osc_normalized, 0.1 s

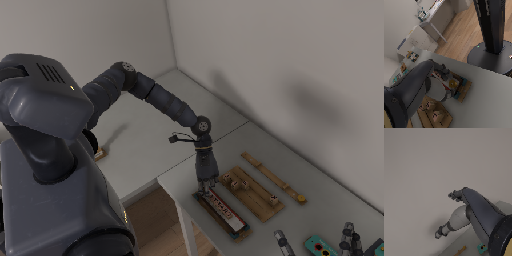R 418 -277 1305, 50 87 3, 85 -50 20, 96, tips 15 -12 123, 21 106 124, 4 106 125, -13 107 122, -28 104 102. L 411 230 874, -2 -4 -100, 37 93 -4, 31, tips 15 -24 124, 24 -70 126, 7 -70 125, -10 -40 64, -21 -39 57. Camera 145 -516 1878, 24 70 -67, 90 -42 -12

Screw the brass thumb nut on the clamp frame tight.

[0.000, 0.000, 0.000, 0.000, 0.000, 0.000, -1.00, 0.000, 0.000, 0.000, 0.000, 0.000, 0.000, 0.000, 0.000, 0.000, 0.000, 0.000, 0.000, 0.000, 0.000, 0.000, 0.001, 0.001, -0.003, -0.002, 0.001, 0.267, 0.36, 0.000, 0.000, 0.000, 0.000, 0.000, 0.000, 0.000, 0.000, 0.000, 0.000, 0.000, 0.000, 0.000, -0.003, 0.007]
